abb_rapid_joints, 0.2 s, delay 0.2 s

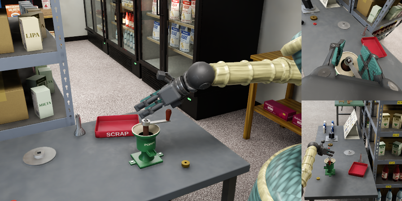R joints 109 53 90 128 -110 -54 -126, 698 -51 217, 65 49 -58, 57 -82 -7, 48. Torso joints 442. Camera -78 490 664, 74 -54 -41, -59 -80 -1
MoveAbsJ [109.2,53.3,89.5,127.5,-110.0,-53.6,-126.1], vmax, fine, tool0;
g_MoveTo 47.6;
Set_torso [441.5];

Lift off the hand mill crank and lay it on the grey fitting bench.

MoveAbsJ [108.6,53.3,88.9,128.0,-111.7,-53.4,-124.8], vmax, fine, tool0;
